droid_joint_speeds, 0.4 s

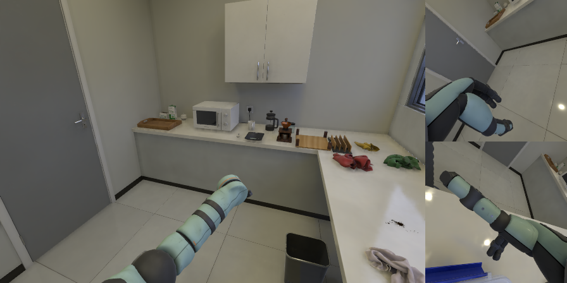R joints 13 72 -26 101 100 -68 -15, 381 -388 863, -16 -19 -97, 60 76 -24, 19, tips 103 3 28, 17 34 98, 5 36 96. L joints 60 14 -13 51 28 -115 114, 647 259 957, 2 1 -100, -46 -89 -2, 34, tips 13 -16 105, 18 -63 106, 3 -62 105. Torso joints 314. Base. Camera 112 34 1482, 86 36 -37, 38 -92 -2

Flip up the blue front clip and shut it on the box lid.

[-0.02, -0.32, -0.12, -0.36, -0.22, 0.16, -0.29, 0.75, 0.000, 0.000, 0.000, 0.000, 0.000, 0.000, 0.000, 0.000, 0.000, 0.00, 0.00, 0.00, 0.01, 0.00, 0.00, 0.00, 0.57, 0.000, 0.000, 0.000, 0.000, 0.000, 0.000, 0.000, 0.000, 0.000, 0.000, 0.000, 0.000, 0.000]
